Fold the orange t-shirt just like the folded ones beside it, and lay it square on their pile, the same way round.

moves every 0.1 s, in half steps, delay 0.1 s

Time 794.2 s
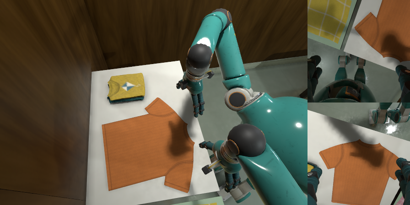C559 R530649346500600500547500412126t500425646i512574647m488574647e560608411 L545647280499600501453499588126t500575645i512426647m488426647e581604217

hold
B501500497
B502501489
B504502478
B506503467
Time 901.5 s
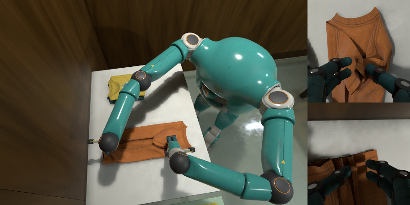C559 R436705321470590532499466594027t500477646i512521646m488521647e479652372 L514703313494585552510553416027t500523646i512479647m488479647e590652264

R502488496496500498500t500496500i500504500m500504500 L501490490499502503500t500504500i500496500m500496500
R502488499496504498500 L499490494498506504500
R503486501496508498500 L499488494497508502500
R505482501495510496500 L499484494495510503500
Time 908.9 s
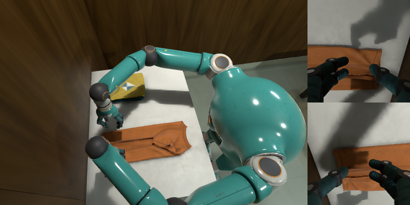C559 R443690335500599488599501512035t500473646i512526646m488526647e488645400 L448690297497599512401498487036t500527646i512474647m488474647e509642247

R461524482 L455524518495502503500
R467520485502502503500 L464520515
R475514489 L474514511
R484510493501500502500 L481510507498500501500
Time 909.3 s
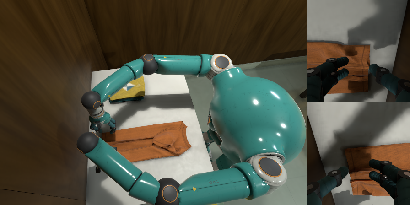C559 R434696332499600490599503512035t500473646i512526646m488526647e488647389 L438696301496600509401497488036t500527646i512474647m488474647e505645260

R492506495 L489504505
R497502499
L500500500
hold
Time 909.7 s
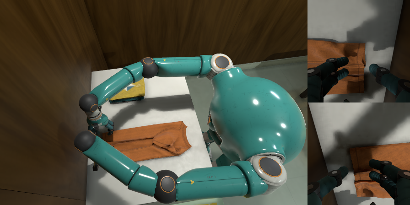C559 R432697331498600491599503512035t500473646i512526646m488526647e488647386 L435697302496600508401497488036t500527646i512474647m488474647e504646264

hold
R499504498 L500504500
R499510498 L498510501
R497516499501500497500 L498516501501500497500
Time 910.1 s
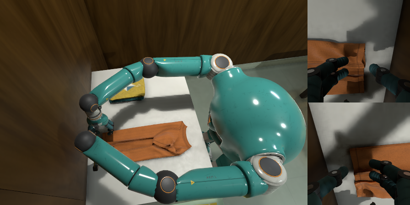C559 R432698331498600491599503512035t500473646i512526646m488526647e488647386 L435698302496600508401497488036t500527646i512474647m488474647e504646264

R496522498501500495500 L498522501501500495500
R495528496500500493500 L497526502500500493500
R496530498501500495500 L497530502500500493500
R496530498501500495500 L497532502501500495500
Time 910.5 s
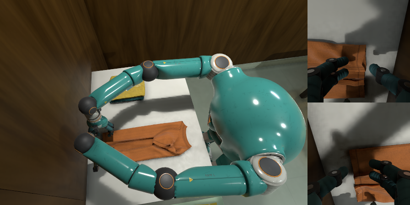C559 R431702330501600491599500512035t500473646i512526646m488526647e488650382 L435702302499600509401500488036t500527646i512474647m488474647e504648268

R495530496501500495500 L496532500501500495500
R495528496501500495500 L495526503500500496500
R496524498500500496500 L497522502500500496500
R497518499501500497500 L498516501
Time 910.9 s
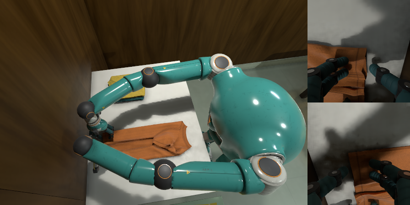C559 R430709329506600492599495512035t500473646i512526646m488526647e489653375 L434709302504599510401505488036t500527646i512474647m488474647e503652275

R499512498501500497500 L498512501499500498500
R499506498
hold
hold
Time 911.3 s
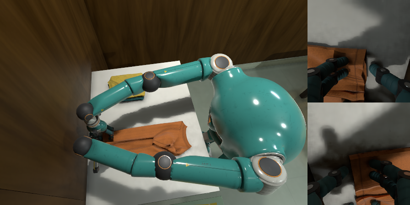C559 R430711329508599492599493512035t500473645i512526646m488526647e490654371 L434711303506599509401507489035t500527646i512474647m488474647e504653282

L500504500
Rt500501500i500497500m500498500 Lt500499500i500501500m500501500
R502506499t500504499m500496499 Lt500495499i500503499m500504499
R504504500t500510497i500492498m500492498 L500504500t500490497i500507498m500508498
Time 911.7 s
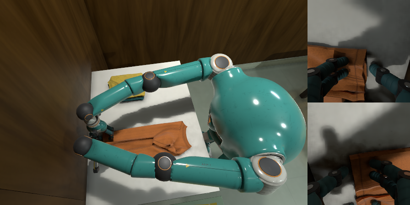C559 R430711329508599492599493512035t500474645i512526646m488526647e490654371 L434711302505599509401507488035t500527646i512475647m488475647e504653280

Rt500517494i500487496m500487496 L503504501t500483494i500513496m500513496
R503504501t500523491i500482494m500482494 L504502500t500478491i500518495m500518494
R504502500i500484495m500484495 L504502500t500481492i500517495m500516495
R505502501t500513496i500488497m500488497 L503502501t500487495i500513496m500512496
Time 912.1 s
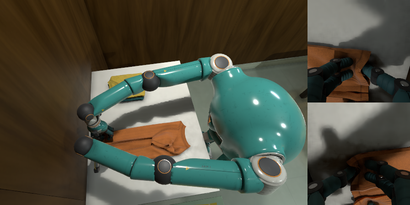C559 R431711329508599492599493512003t500492639i512513642m488512642e489655374 L435711302506599509401507488002t500508639i512488643m488489642e503654276

Rt500507499 L504500502t500494500i500507499m500507499
R503500501t500505499i500494499m500494499 L505500501t500498501i500504500m500504500
R505500501t500505499i500494499m500494499 Lt500498501i500503500m500504500
R505502501t500504499i500495499m500495499 L504502500t500499501i500503500m500503500
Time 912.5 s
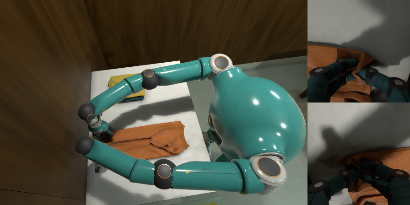C559 R432711329508599492599493512000t500494640i512510643m488509643e489655375 L436711303505599509401506488000t500505640i512492643m488492643e503654274

R504502500t500504499i500495499 L505502501t500500501i500502500m500502500
R504502500t500507498i500493498m500493498 L504502500t500498500i500503500m500504499
R505502501t500512494i500488496m500488495 L505502501t500491496i500509497m500510496
R507504500t500514493i500487495 L507502500t500487493i500512495m500513494
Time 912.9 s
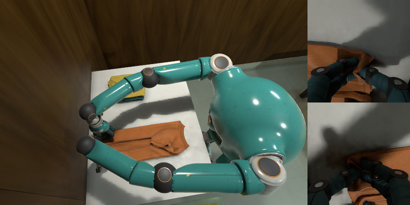C559 R433711329508599492599493512000t500494641i512509644m488509644e488655378 L437711303505599509401506488000t500506641i512492644m488492644e503653272

R507504500t500514493m500487494 L507502500t500486493i500512495
R507504500i500487495 L505504501i500512495m500512495
Rt500514493 L505504501t500486493m500512495
R503504501m500487494
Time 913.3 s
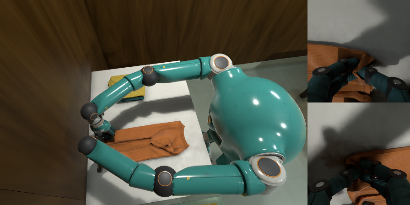C559 R434711330508599492599493512000t500495641i512508644m488508644e488655380 L438711303505599509401506488000t500505641i512494644m488494644e504653269

R503504501t500515492i500487494 Li500512494m500512494
L502504499t500485492i500513494m500513494
Rm500486494
R503504501 L502502499
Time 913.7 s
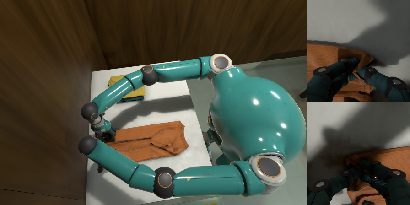C559 R434711330508599492599493512000t500495642i512508645m488508644e488655381 L438711303505599509401506488000t500504641i512494644m488494644e504653268

R505500501500500500500i500486494 L505498501
R511492503499500503500 L513492502501500502500
R520484502499500505500 L520484502500500504500
R528476504500500507500t500516492 L526476501500500507500m500513494
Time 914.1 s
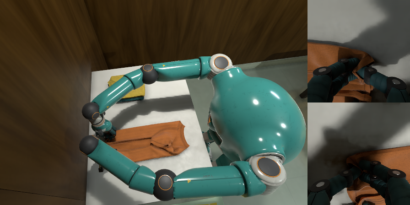C559 R436710330507599492599494512000t500495642i512508645m488507645e488654384 L440710303505599509401506488000t500504642i512494644m488495644e504653265

R531470505500500507500 L529470501500500507500t500485492i500513494
R531470505499500505500 L532470502500500507500
R531472505499500505500t500516491i500485493m500486493 L532472502499500505500
R529472506499500505500m500485493 L529472501499500505500i500514493
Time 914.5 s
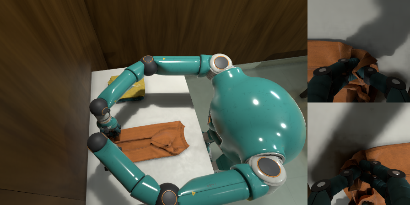C559 R442704331501600492599500512000t500495642i512508645m488507645e488651394 L446705304499600509401500488000t500504642i512494645m488495644e506649254

R529470506499500505500 L529472501500500507500t500485491m500514493
R528472504500500507500 L529472501500500507500
R523480503499500505500 L523478503
R515486502499500503500 L515486502501500502500
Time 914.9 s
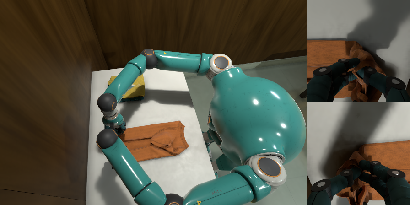C559 R448698332496599491599506512000t500495642i512508645m488507645e488648401 L452698304493599508401494488000t500504642i512494645m488495644e509645247

hold
L502498499
R500500500 L500500500
hold
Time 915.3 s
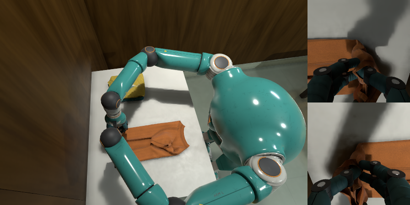C559 R450697332494599491599507512000t500495642i512508645m488507645e489647403 L454696304492599508401493488000t500504642i512494645m488495644e509644245

hold
hold
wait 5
R495504499 L495504499
R490508499499500498500 L490508499499500498500
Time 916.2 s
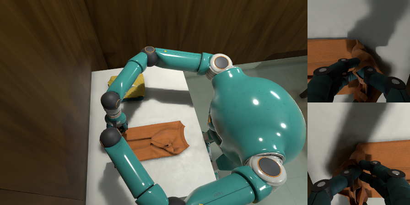C559 R450697332494599491599507512000t500495642i512508645m488507645e489647403 L454696304492599508401493488000t500504642i512494645m488495644e509644246

R483514499500500496500 L485514498500500496500
R477518497501500495500 L479518496501500495500
R475520497501500495500 L475520497501500495500
R473522498501500495500 L473520498501500495500
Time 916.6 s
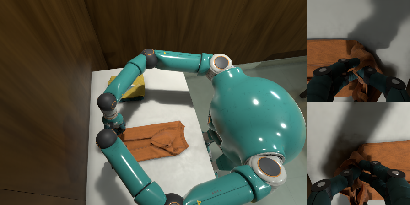C559 R447699332497600491599504512000t500495642i512508645m488507645e488649400 L451699304495600508401496488000t500504642i512494645m488495644e508646248

R473522498501500495500 L472522496499500494500
R473522498501500495500 L474522495499500494500
R473522498500500493500 L475522497501500495500
R473522498500500493500 L472522496501500495500
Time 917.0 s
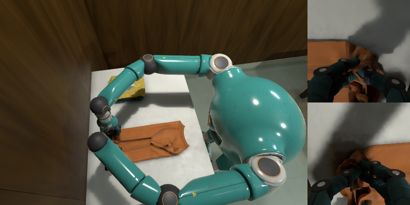C559 R440704331503600492599498512000t500495642i512508645m488507645e487652391 L445704303501600509401502488000t500504642i512494645m488495644e505650257

R473522498 L472520496500500496500
R476520498501500497500 L476518498500500496500
R483514499501502497500 L483514499
R487508498501502497500 L487510498501498497500m500513494
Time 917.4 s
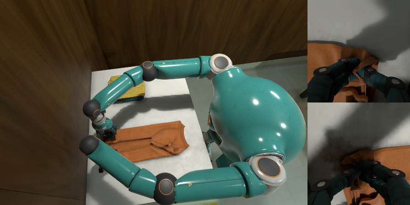C559 R435709331507599492599494512000t500495642i512508645m488507645e488654385 L440708302505599509401506489000t500504642i512494645m488495644e504652265

R490504499t500510495i500490496m500491496 L491504496t500491495i500509496m500508496
R492502498t500498500i500500499m500500499 L493500500500500500500t500502501i500499500m500498500
R492500498t500488503i500508501m500509501 L493498500t500513503i500490502m500489502
R493498500t500489503i500507501m500508501 L493498500t500512504i500491502m500490502
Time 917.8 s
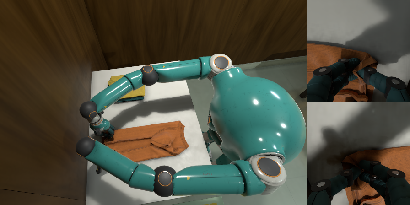C559 R433710330508599492599493511000t500494643i512508645m488507645e488654380 L437710302506599510401507488000t500504642i512494645m488495645e504653270

R493498500t500484503i500513502m500514502 L493498500499500503500t500518503i500486502m500485502
R493498500501500502500t500493501i500506501m500506501 L493498500t500507501i500494501m500494501
R495496499t500492500i500508500m500508500 L493496500t500508500i500492500m500492500
R493492500499500503500t500497500i500503500m500503500 L493494500499500503500t500502500i500497500m500497500
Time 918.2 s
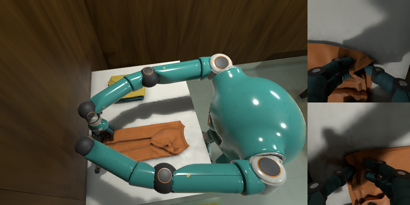C559 R432709330508599492599493511022t500480646i512519647m488519647e488654378 L436709302505599510401506488021t500520646i512482647m488481647e503652272

R495490499499500505500t500495500i500506500m500506500 L496492500t500506500i500494500m500494500
R496490500 L496490498499498503500t500503500i500496500m500496500
R498488501501506502500t500497500i500504500m500504500 L497488499499494503500t500504500i500496500m500496500
R500486500503514501500t500498500 L499484498497486502500i500497500
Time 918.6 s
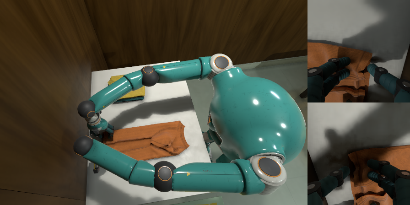C559 R430707330505600492599496511032t500475646i512524647m488524647e488652378 L435707302503600509401504487032t500525646i512476647m488476647e503651272

R498480501506522499500 L501478497495478499500
R499474503508528498500 L500474496493470497500
R501474502508532498500 L498476497492468495500
R499480503506534499500 L498480497492468495500
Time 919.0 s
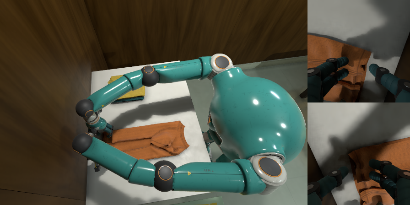C559 R430703331504600495600495496035t500473646i512526647m488526647e489650376 L435703301502600506404504472035t500527646i512474647m488474647e504649273

R499486503505534497500 L501484497495468496500
R500492504505532497500 L501492495496468498500
R498494504501532497500 L499494494499466498500
R497496507499532498500 L499496494501466497500
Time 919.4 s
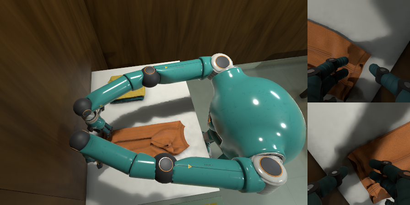C559 R430700331505600498595494470035t500473646i512526647m488526647e490648373 L435700300504600503414505449035t500527646i512474647m488474647e504647278

R499498505499532498500 L500498496502468496500
R499498505498534497500 L500498496503468498500
R499498505498534497500 L501498495502466499500
R499498505498532497500 L500498493502466499500
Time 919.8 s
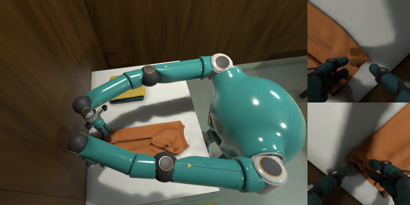C559 R430699333506600495585492448035t500473646i512526647m488526647e489648375 L434699299505600506430508429035t500527646i512474647m488474647e504647278

R499498505498532497500 L500498493503468498500
R498498508499534498500 L500498493503468498500
R498500508499534498500 L500500493503468498500
R499500505498532497500 L501500495503468498500
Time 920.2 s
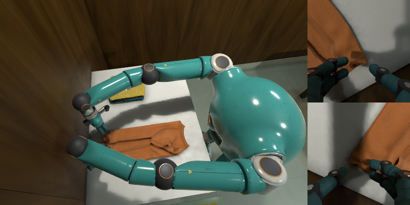C559 R429698334507599493569490428035t500473646i512526647m488526647e489648378 L434698297504599509450510414035t500527646i512474647m488474647e504647273

R499500505498524497500 L499500494502474499500
R500500504499518498500 L500500496502482499500
R499500503 L501500497501490497500
L500500500
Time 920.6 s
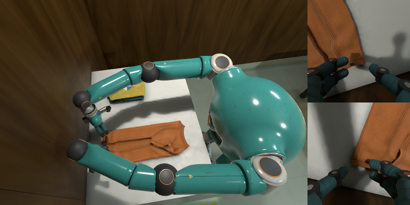C559 R429699335507599490553488416035t500473646i512526647m488526647e488648381 L434698296504599512469512406035t500527646i512474647m488474647e504647270

R499500498500500500500
R500500500
hold
R502504499 L500504500
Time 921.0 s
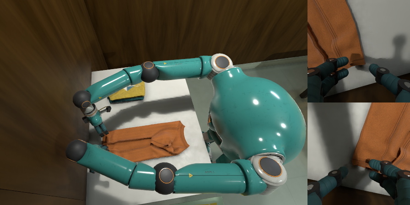C559 R429699335507599490552488416035t500473646i512526647m488526647e488648380 L434698296504599512469513406035t500527646i512474647m488474647e504647270

R502508499 L501510502498500501500
R503514501501500502500 L503516501
R503520501 L503518501
R504526502 L503524501498500501500
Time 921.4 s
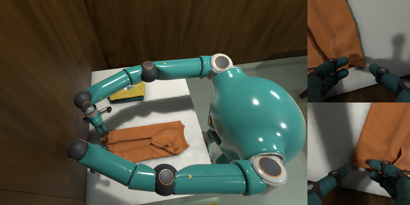C559 R430700335506599490552488416035t500473646i512526647m488526647e488649382 L435700297504599511469512406035t500527646i512474647m488474647e504648269

R505528501503500501500 L501528502
R504528500 L503530501498500501500
R504528500501500502500 L504528502
R504526500 L503526501498500501500
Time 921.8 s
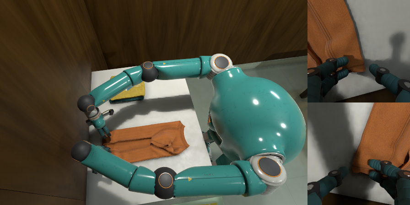C559 R430706335505600492553490416035t500473646i512526647m488526647e488652384 L435706297503599510469510405035t500527646i512474647m488474647e504650267

R503520501 L501522502
R503514501503500501500 L500516500498500501500
R503512501 L500510500
R502506499500500500500
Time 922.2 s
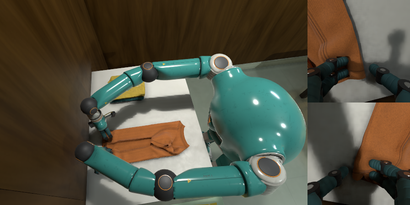C559 R431711335504600493553492415035t500473646i512526647m488526647e488654385 L435711297502600508469509405035t500527646i512474647m488474647e504653266

L500504500
hold
R500506500
Lt500499500i500501500
R502506499t500505499i500497499m500497499 L501504502t500495499i500504499m500503499
Rt500510497i500492498m500492498 Lt500490497i500508498m500507498
R503506498t500518494i500487496m500487496 L501504502t500483494i500513496m500513496
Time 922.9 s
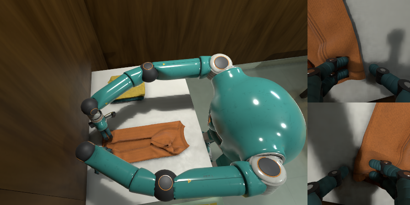C559 R431711335504600493552492415035t500473645i512525646m488525646e488654385 L436711297502600508469508405034t500526645i512475647m488475646e504653266

R502504496t500518494i500486496m500486496 L501502502t500483494i500514496m500514496
Rt500517494i500486496m500486496 L502502503t500483493i500515495m500515495
R501500497t500513495i500487497m500487497 Lt500487495i500513496m500513496
Rt500509497i500490498m500490498 L499500503t500491497m500510498
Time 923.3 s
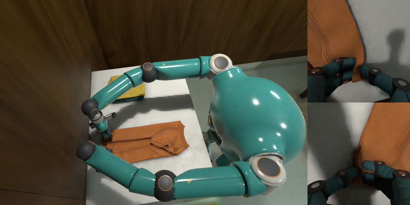C559 R432712335505600493552491415002t500493639i512512642m488512642e488654385 L436712298502600508469509405002t500508639i512488643m488488642e504653266

R502500496t500506499i500493499m500493499 L499500503t500494499i500507499m500507499
Rt500504499i500495499m500494499 L502500503
R501502497t500503500i500496500m500495500 L502500503t500493498i500507499m500507498
R501502497 L500502504m500507498
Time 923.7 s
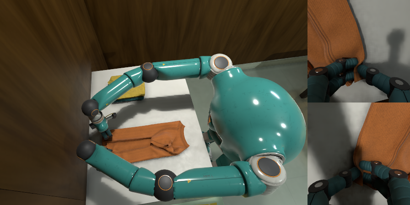C559 R432711334505600493552491415000t500494640i512508643m488509643e488654385 L436711298502600508469509405000t500506640i512491643m488491643e504653266

R502502496t500505499i500495499m500494499 Lt500491496i500508497m500509497
Rt500514494i500489495m500488495 Lt500487494i500512496m500512496
R501502497t500515492i500488494m500487494 L502502503t500486493i500512495m500513495
R502504496t500515492i500487494m500487494
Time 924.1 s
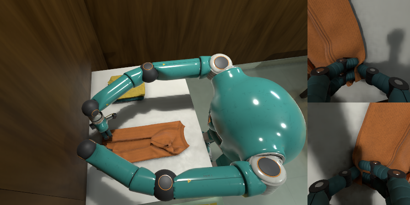C559 R432711334504600493552491415000t500494642i512507644m488508644e488654385 L436711299502600508469509405000t500506641i512492644m488491644e504653266

R502504496t500515492 L500502504t500485492i500513494m500513494
hold
R501502497
Rm500486494
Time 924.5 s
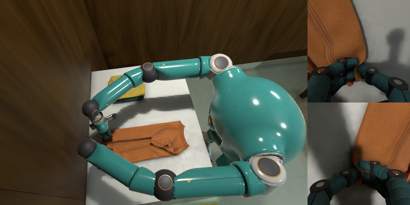C559 R433711333504600493552491415000t500494642i512507644m488508644e488654385 L436711300502600508469509405000t500506642i512492644m488492644e504653266

hold
R500504500
R502502499 L501502502
R505498501 L505496501
R513492502501498502500 L512490500
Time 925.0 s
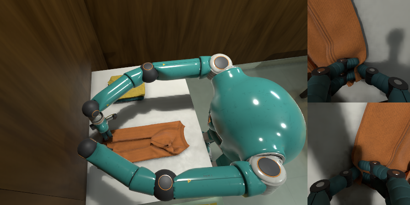C559 R433711333505600493553491415000t500494642i512507644m488507645e488654385 L437711300502600508469509405000t500506642i512492644m488492644e504653265

R521482504499498503500 L519482500499502503500
R526474505498498504500t500516492 L527474502500504504500
R529472506498498504500i500487494 L532470502500504504500
R529472506499496503500 L532472502500502504500
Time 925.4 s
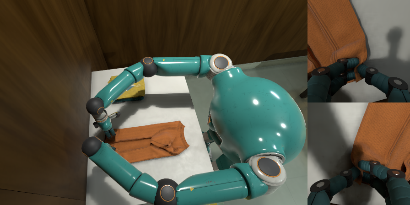C559 R438707334502600492554492416000t500495642i512507644m488508645e487652392 L441707300500600508467508406000t500506642i512493644m488492644e505651259

R529470506499496503500t500516491i500486494m500485493 L530472503502502503500
R529470506498498504500 L530470503502504503500
R529472506498498504500 L530470503
R528474504499498503500 L530474503499502503500
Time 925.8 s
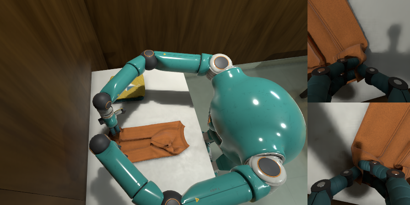C559 R445700335498600491556493418000t500495642i512507645m488508645e488648402 L449700301497600509465507407000t500506642i512493644m488492644e508646249

R523478503499498503500 L524480502499502503500
R515484502 L514486501501502502500
R507492500500498500500 L507494500
hold
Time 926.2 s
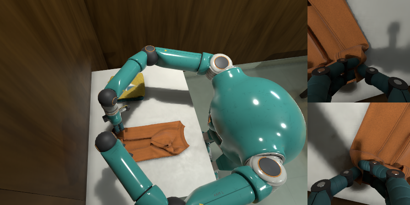C559 R448697335497599490557494418000t500495642i512507645m488508645e489647404 L452697301495599509463506407000t500506642i512493644m488492644e509644246

L500500500
hold
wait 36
R504496502 L504496500
R508492502499500503500 L510490501499500503500
